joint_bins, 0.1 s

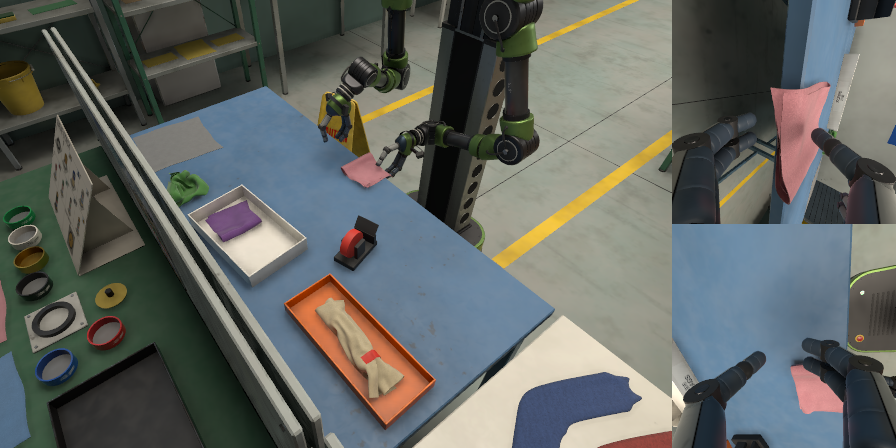R joints -26 -15 137 -25 -73 -154, 430 -119 101, 25 -1 -97, -96 7 -25, 39, tips 0 -29 145, 12 28 146, -12 28 146. L joints -87 -26 102 -100 -90 -76, 318 26 -1, 87 0 -50, 50 0 87, 60, tips 0 39 145, 12 -38 146, -12 -38 146. Torso joints 578. Base. Camera 1140 888 944, -40 -57 -72, -80 60 -3

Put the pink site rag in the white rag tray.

128 127 128 127 129 129 79 128 128 128 128 128 128 128 128 128 128 128 128 128 128 128 122 128 128 128 128 128 128 128 128 128 128 128 128 128
